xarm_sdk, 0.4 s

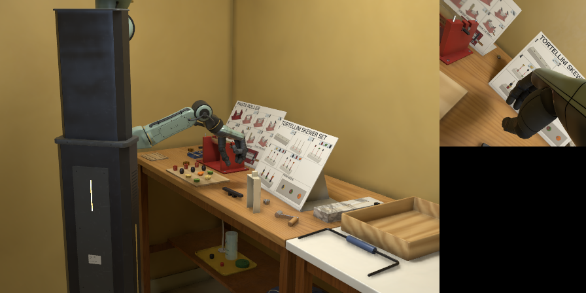R 323 -378 966, 2 -13 -99, 70 -71 10, 28, tips 20 32 149, 31 80 150, 8 80 150, -13 48 80. Base. Camera -1750 -801 1523, 95 22 -23, 23 -97 1
arm.set_servo_cartesian([323.5, -377.9, 966.1, 174.0, 4.6, 44.0])
arm.set_gripper_position(207)
arm.move_thumb(19.5, 32.5, 148.5)
arm.move_index(30.6, 79.8, 149.8)
arm.move_middle(8.1, 79.5, 150.0)
arm.move_ring(-13.4, 48.4, 79.7)
base.move(0.0, 0.0, 0.0)

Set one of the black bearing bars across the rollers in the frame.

arm.set_servo_cartesian([250.1, -391.5, 939.6, 179.9, 0.1, 47.7])
arm.set_gripper_position(206)
arm.move_thumb(19.6, 32.2, 148.5)
arm.move_index(30.6, 80.0, 149.8)
arm.move_middle(8.1, 79.4, 150.4)
arm.move_ring(-13.4, 48.0, 80.1)
